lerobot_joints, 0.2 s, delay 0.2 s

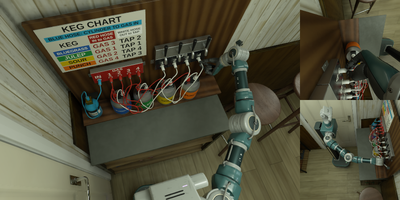R joints 84 37 -59 37 -89 88 -55, 741 -292 1123, 53 75 -39, -27 -29 -92, 0, tips 11 37 124, 24 52 126, 6 53 125, -10 40 62, -22 40 56. Torso joints 758. Base. Camera 112 59 2057, 42 -4 -91, -10 -100 0
{"j1.pos": 84.2, "j2.pos": 36.6, "j3.pos": -59.1, "j4.pos": 36.5, "j5.pos": -89.2, "j6.pos": 87.7, "j7.pos": -54.8, "grip.pos": 0, "thumb_x.pos": 10.9, "thumb_y.pos": 37.4, "thumb_z.pos": 123.9, "index_x.pos": 24.1, "index_y.pos": 51.7, "index_z.pos": 126.0, "middle_x.pos": 5.6, "middle_y.pos": 52.8, "middle_z.pos": 125.1, "ring_x.pos": -10.3, "ring_y.pos": 40.3, "ring_z.pos": 61.8, "little_x.pos": -21.6, "little_y.pos": 39.6, "little_z.pos": 55.9, "t1.pos": 758.3, "forward.pos": 0.0, "left.pos": 0.0, "turn_left.pos": 0.0}

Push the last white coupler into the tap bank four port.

{"j1.pos": 83.4, "j2.pos": 37.5, "j3.pos": -58.8, "j4.pos": 39.3, "j5.pos": -88.8, "j6.pos": 87.2, "j7.pos": -53.6, "grip.pos": 0, "thumb_x.pos": 15.3, "thumb_y.pos": 43.2, "thumb_z.pos": 122.4, "index_x.pos": 22.8, "index_y.pos": 47.8, "index_z.pos": 124.2, "middle_x.pos": 5.8, "middle_y.pos": 50.3, "middle_z.pos": 123.9, "ring_x.pos": -10.5, "ring_y.pos": 40.5, "ring_z.pos": 61.8, "little_x.pos": -21.1, "little_y.pos": 39.3, "little_z.pos": 56.4, "t1.pos": 758.2, "forward.pos": 0.3, "left.pos": 0.0, "turn_left.pos": 0.1}
